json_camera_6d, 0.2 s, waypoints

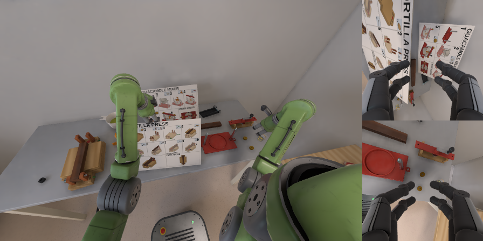R 439 44 667, 9 31 95, 88 -47 7, 29, tips 18 -23 146, 18 23 146, -18 23 146, -18 -24 147. L -136 -42 587, 8 16 98, -20 -96 18, 53, tips 19 34 147, 18 -34 147, -18 -35 146, -18 34 146. Base. Camera 743, 0 -68 -74
{"right": {"position": [0.439, 0.044, 0.667], "rotation": [-0.463, -0.827, 0.318, 0.882, -0.466, 0.071], "gripper": 0.029, "thumb": [0.018, -0.023, 0.146], "index": [0.018, 0.023, 0.146], "middle": [-0.018, 0.023, 0.146], "ring": [-0.018, -0.024, 0.147]}, "left": {"position": [-0.136, -0.042, 0.587], "rotation": [-0.976, 0.213, 0.039, -0.203, -0.963, 0.176], "gripper": 0.053, "thumb": [0.019, 0.034, 0.147], "index": [0.018, -0.034, 0.147], "middle": [-0.018, -0.035, 0.146], "ring": [-0.018, 0.034, 0.146]}, "base": [0.000, 0.000, 0.000]}

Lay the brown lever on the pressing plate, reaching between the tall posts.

{"right": {"position": [0.440, 0.044, 0.668], "rotation": [-0.462, -0.828, 0.318, 0.882, -0.465, 0.071], "gripper": 0.030, "thumb": [0.018, -0.023, 0.146], "index": [0.018, 0.023, 0.146], "middle": [-0.018, 0.023, 0.146], "ring": [-0.018, -0.023, 0.146]}, "left": {"position": [-0.134, -0.042, 0.587], "rotation": [-0.976, 0.213, 0.039, -0.203, -0.963, 0.176], "gripper": 0.053, "thumb": [0.019, 0.034, 0.147], "index": [0.018, -0.035, 0.147], "middle": [-0.018, -0.034, 0.146], "ring": [-0.018, 0.035, 0.146]}, "base": [0.016, -0.055, 0.000]}
